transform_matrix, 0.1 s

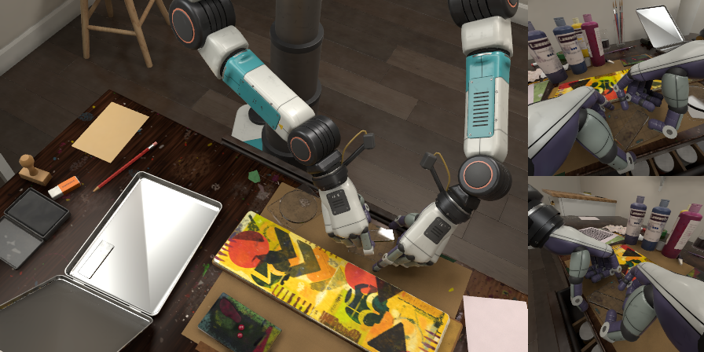R 481 17 20, 9 49 -87, 98 -19 0, 20, tips 17 21 105, 17 75 106, 7 36 86, -8 31 79, -18 33 71. L 508 40 12, -34 -37 -87, -77 64 3, 52, tips 14 1 122, 14 -96 121, 6 -36 87, -9 -31 78, -19 -32 70. Camera 910 -291 896, -57 13 -81, 23 97 0
right matrix: 0.163 0.982 0.094 0.481 0.851 -0.188 0.490 0.017 0.499 0.001 -0.867 0.020; gripper: 0.020; thumb: 0.017 0.021 0.105; index: 0.017 0.075 0.106; middle: 0.007 0.036 0.086; ring: -0.008 0.031 0.079; little: -0.018 0.033 0.071
left matrix: -0.547 -0.766 -0.337 0.508 -0.673 0.642 -0.367 0.040 0.497 0.026 -0.867 0.012; gripper: 0.052; thumb: 0.014 0.001 0.122; index: 0.014 -0.096 0.121; middle: 0.006 -0.036 0.087; ring: -0.009 -0.031 0.078; little: -0.019 -0.032 0.070

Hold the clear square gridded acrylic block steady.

right matrix: 0.163 0.982 0.095 0.482 0.851 -0.189 0.490 0.018 0.499 0.001 -0.866 0.012; thumb: 0.017 0.021 0.106; middle: 0.006 0.036 0.087; ring: -0.008 0.031 0.078
left matrix: -0.547 -0.767 -0.337 0.508 -0.673 0.642 -0.367 0.040 0.497 0.026 -0.867 0.011; gripper: 0.047; thumb: 0.015 -0.004 0.122; index: 0.015 -0.094 0.121; middle: 0.006 -0.037 0.086; ring: -0.009 -0.031 0.077; little: -0.018 -0.033 0.071
